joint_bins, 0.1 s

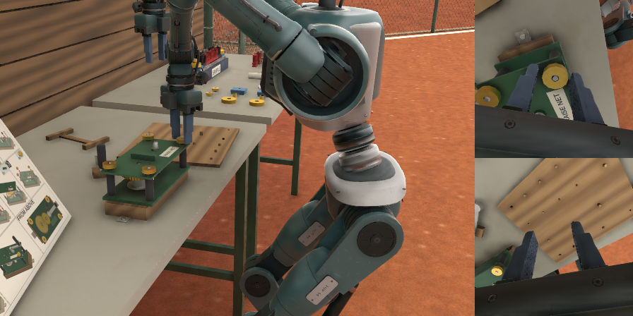R joints 132 50 -126 93 -64 88 66, 473 -303 260, -1 -1 -100, -53 -85 1, 42. L joints 129 -4 -130 105 -50 47 124, 357 -29 120, 0 0 -100, -71 70 0, 38. Torso joints 343. Base. Camera 143 1269 559, 6 -93 -35, -100 -7 2

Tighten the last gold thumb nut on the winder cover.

128 128 128 128 128 128 128 98 131 126 125 128 134 125 146 44 128 128 128 128
